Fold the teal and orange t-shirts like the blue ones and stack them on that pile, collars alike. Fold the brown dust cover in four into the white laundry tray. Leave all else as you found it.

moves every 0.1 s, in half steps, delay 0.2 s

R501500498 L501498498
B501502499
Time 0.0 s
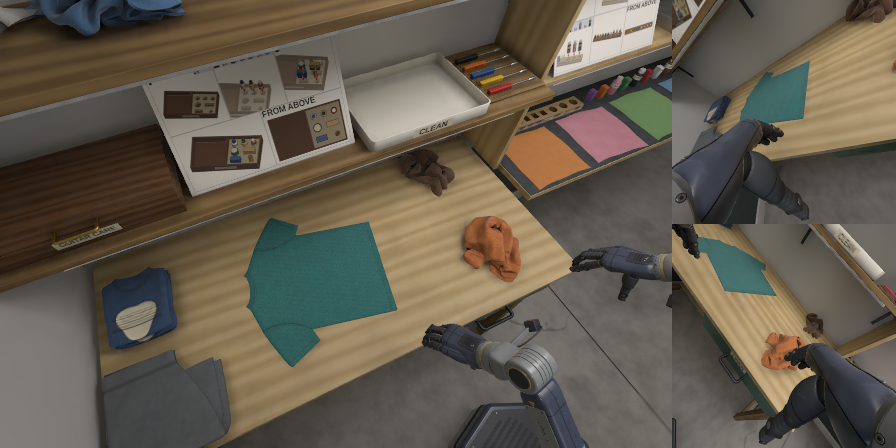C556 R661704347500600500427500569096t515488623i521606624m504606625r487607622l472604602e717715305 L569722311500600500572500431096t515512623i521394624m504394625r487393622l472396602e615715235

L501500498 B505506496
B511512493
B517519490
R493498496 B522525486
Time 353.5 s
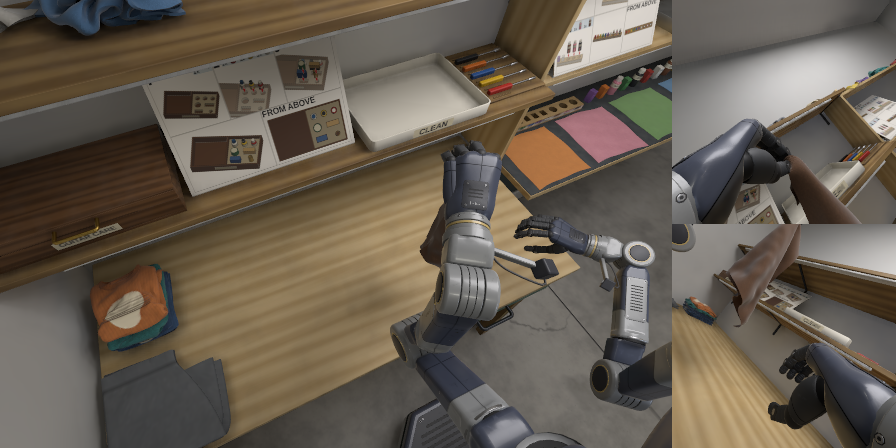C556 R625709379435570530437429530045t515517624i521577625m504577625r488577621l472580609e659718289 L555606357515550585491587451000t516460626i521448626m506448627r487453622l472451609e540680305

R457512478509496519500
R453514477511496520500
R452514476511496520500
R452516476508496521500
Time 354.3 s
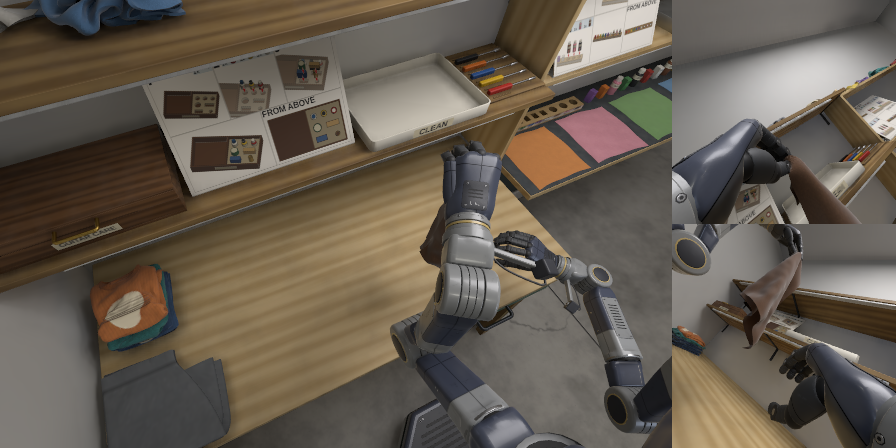C556 R607714371418546533457411518045t515517624i521577625m504577625r488577621l472580609e662717276 L555606357515550585491587451000t516460626i521448626m506448627r487453622l472451609e540680305

R470510484505498513500
R479506488504498511500 L502498496
R490502493
R497500497
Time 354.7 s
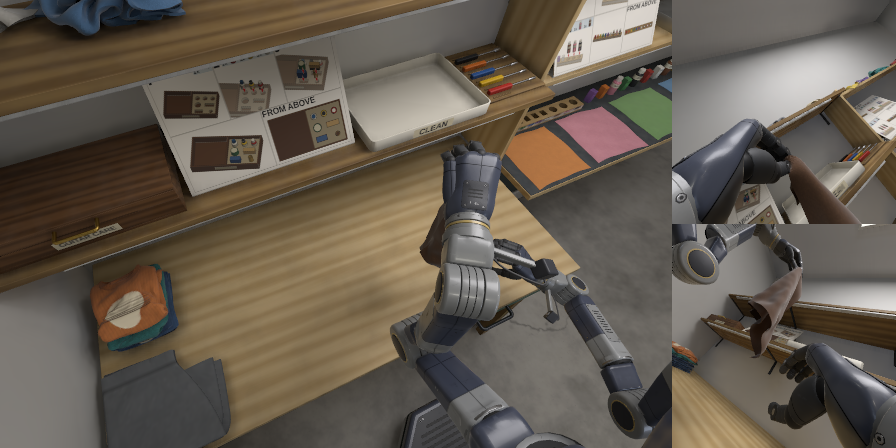C556 R599716367412535533468406512045t515517624i521577625m504577625r488577621l472580609e663716275 L555606357515550585491587451000t515460626i521448626m506448627r487453622l472451609e540680305

hold
hold
hold
R496500500496500500500
R490502502489500500500
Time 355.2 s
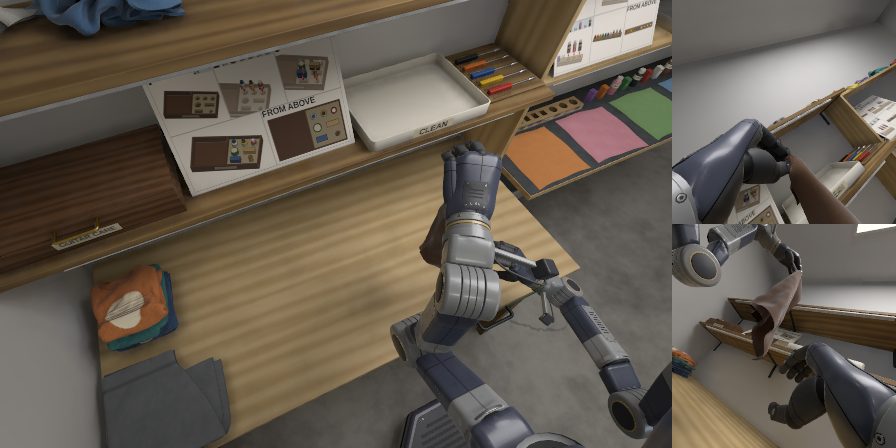C556 R596717366411531533471405511045t515517624i521577625m504577625r488577621l472580609e664716275 L555606357515550585491587451000t515460626i521448626m506448627r487453622l472451609e540680305

R482506505480500500500
R475508506473500501500
R470512508466500502500
R464514508460502502500
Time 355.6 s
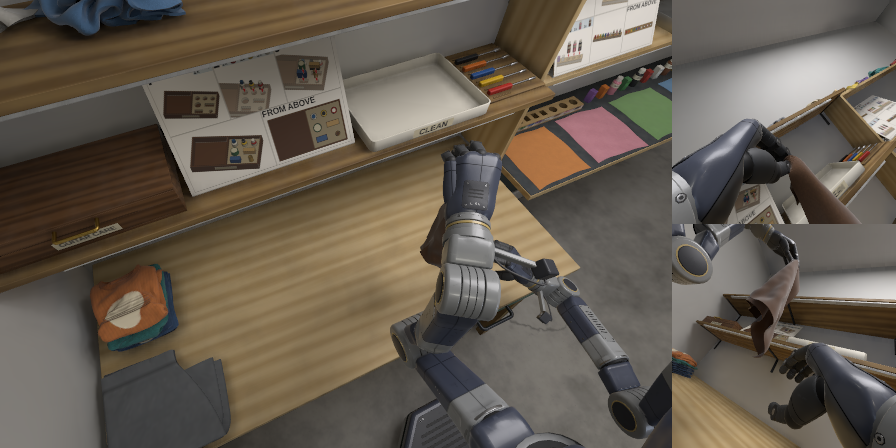C556 R593718367411535529471407522045t515517624i521577625m504577625r488577621l472580609e664716276 L555606357515550585491587451000t515460626i521448626m506448627r487453622l472451609e540680305

R459514508454504504500
R456514509449506506500
R455516508447510507500
R454514505444514508500
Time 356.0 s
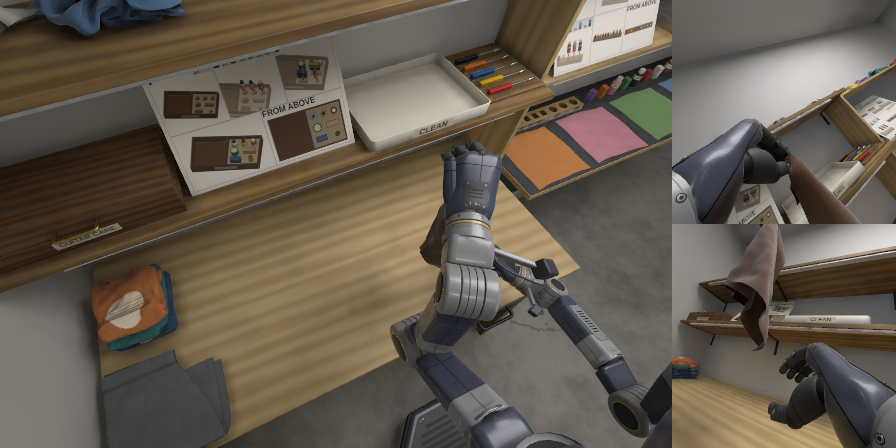C556 R585722369410541518473418551045t515517624i521577625m504577625r488577621l472580609e664717277 L555606357515550585491587451000t515460626i521448626m506448627r487453622l472451609e540680305

R454512505444518512500
R458510505444520516500
R462506502445524519500
R467500500448528523500
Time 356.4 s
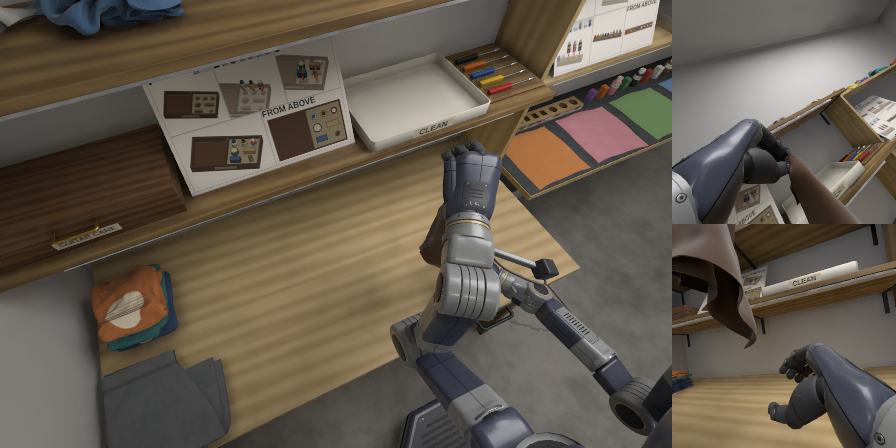C556 R575725370409540511483442579045t515517624i521577625m504577625r488577621l472580609e666717279 L555606357515550585491587451000t515460626i521448626m506448627r487453622l472451609e540680305

R472494498453530527500
R478490495457532531500
R486488492461534533500
R493482490466534537500
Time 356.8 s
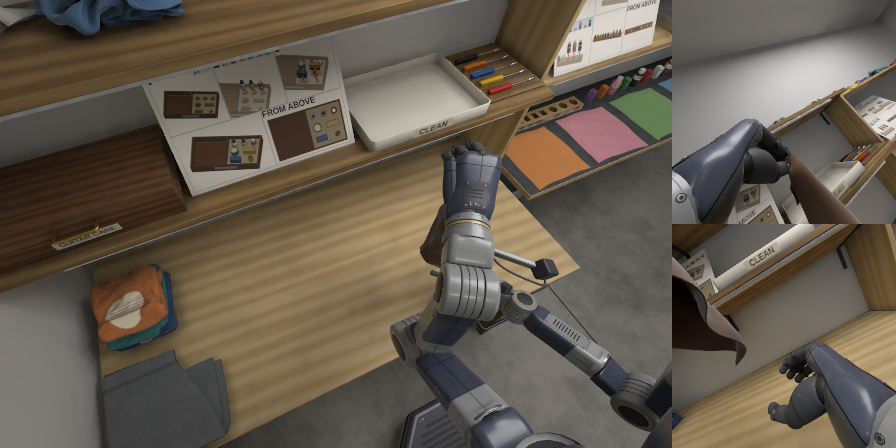C556 R567724371405527516512481598045t515517624i521577625m504577625r488577621l472580609e666717281 L555606357515550585491587451000t515460626i521448626m506448627r487453622l472451609e540680305

R499478488471534540500
R503474484477532540500
R508472482482528540500
R514474480484526539500
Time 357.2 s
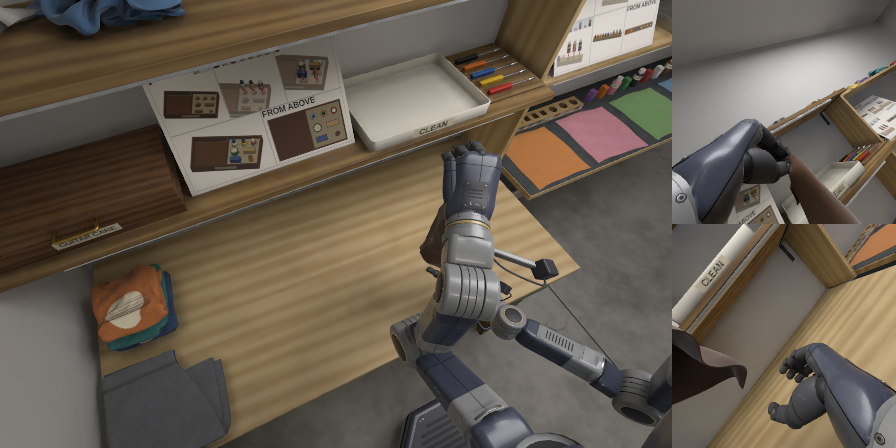C556 R565720369407507536537513592045t515517624i521577625m504577625r488577621l472580609e667717283 L555606357515550585491587451000t515460626i521448626m506448627r487453622l472451609e540680305

R516476479488524536500
R515476481491520533500
R515478482494516528500
R512482483496514523500
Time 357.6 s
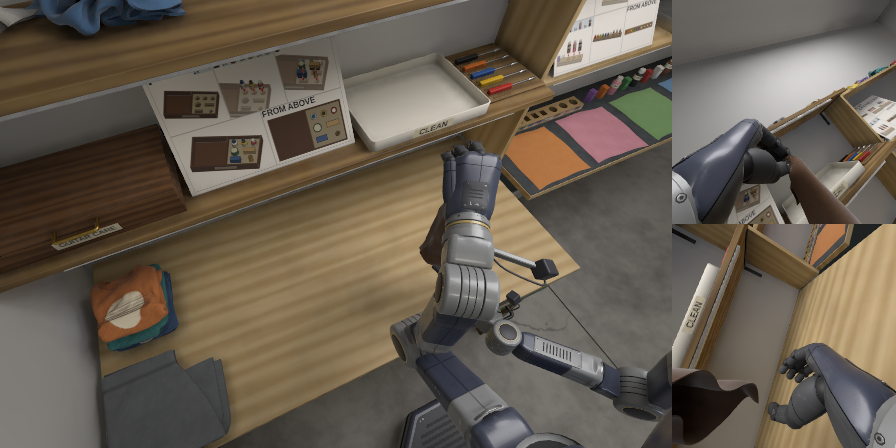C556 R569713366417486554547534581045t515517624i521577625m504577625r488577621l472580609e667717285 L555606357515550585491587451000t515460626i521448626m506448627r487453622l472451609e540680305

R511488485498510519500
R509492491499506513500
hold
hold
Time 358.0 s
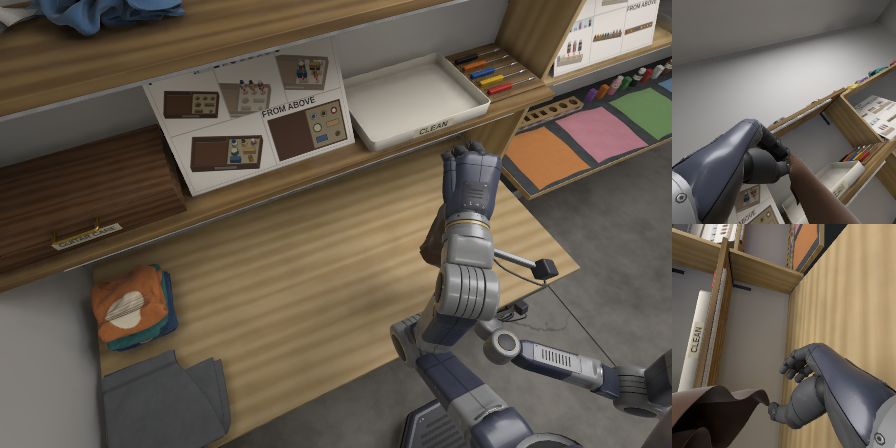C556 R571710363425475562548545576045t515517624i521577625m504577625r488577621l472580609e667717286 L555606357515550585491587451000t515460626i521448626m506448627r487453622l472451609e540680305

hold
R497498501t500505500i500495500m500495500r500495500l500494500
R494496504
R488494508i500495500m500495500r500495500l500494500
R484492510t500504500i500495500m500496500r500495500l500496500
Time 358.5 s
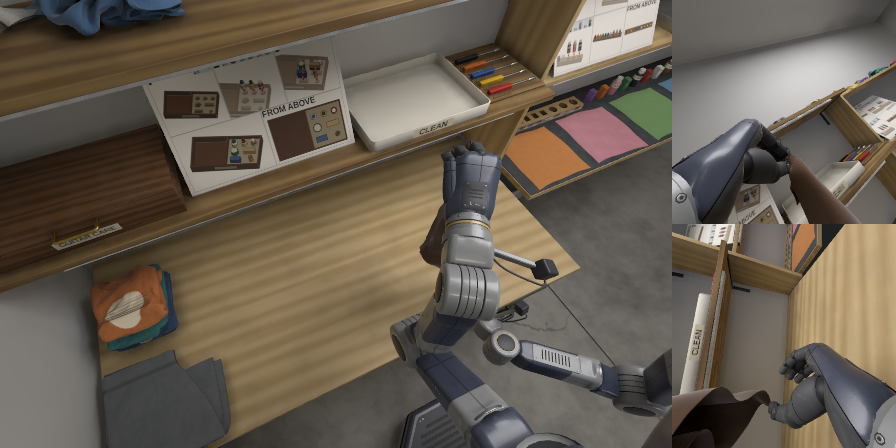C556 R571709364426474562548545575040t515519624i521574625m504574625r488575621l472576609e666717286 L555606357515550585491587451000t515460626i521448626m506448627r487453622l472451609e540680305

R482490511t500504500m500497500
R481490513t500504500m500499500
R480490515t501515496i500492498m500496499
R481492513t500504499i500497500m500499500e476500515
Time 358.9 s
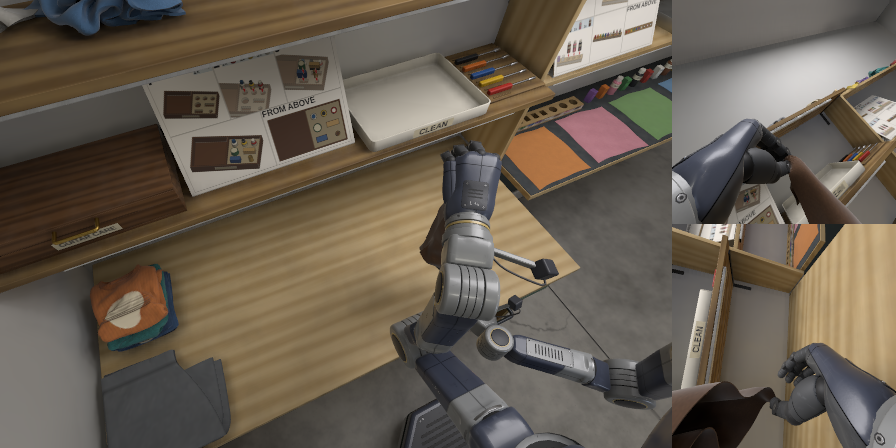C556 R568708366426474562548545575031t515524624i521569625m504569625r488569621l472571609e663718290 L555606357515550585491587451000t515460626i521448626m506448627r487453622l472451609e540680305

R482490511t500497501i500502501
R482490510i500504501
R489494510
R493496506
